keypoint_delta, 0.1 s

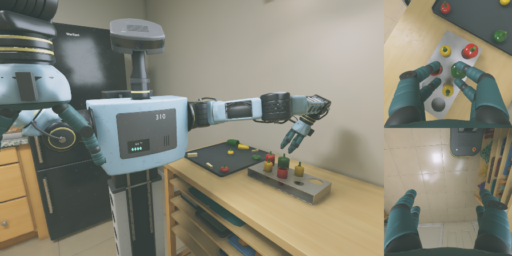R -208 111 265, 0 100 0, 84 0 54, 112, tips 19 -66 131, 19 66 131, -19 66 131, -19 -66 131. L 428 300 860, -43 89 16, 41 4 91, 26, tips 19 21 131, 19 -21 131, -19 -21 131, -19 21 131. Base. Camera 1330, 0 23 97, 100 1 0

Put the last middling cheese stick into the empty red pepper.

R499500500501500500501500500 L436506536517509492503502490t500500500i500500500m500500500r500500500 B500500500
